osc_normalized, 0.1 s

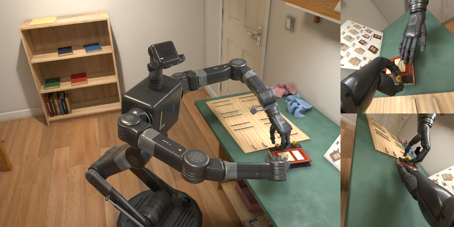R 613 14 -6, -1 23 -97, -9 97 23, 30, tips 55 104 74, 27 144 97, 4 153 102, -18 145 97, -40 123 85. L 587 173 60, 0 0 -100, -88 48 0, 28, tips 15 -25 124, 23 -68 125, 6 -68 125, -10 -40 65, -21 -39 59. Base. Camera 758 -1066 955, -44 74 -51, 88 48 -6

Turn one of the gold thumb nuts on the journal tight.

[0.000, 0.000, 0.000, 0.000, 0.000, 0.000, 0.69, 0.000, 0.000, 0.000, 0.000, 0.000, 0.000, 0.000, 0.000, 0.000, 0.000, 0.000, 0.000, 0.000, 0.000, 0.000, -0.001, 0.003, 0.000, 0.001, 0.001, 0.277, 0.42, 0.000, 0.000, 0.000, 0.000, 0.000, 0.000, 0.000, 0.000, 0.000, 0.000, 0.000, 0.000, 0.000, 0.000, 0.000, 0.000, 0.000, 0.000]
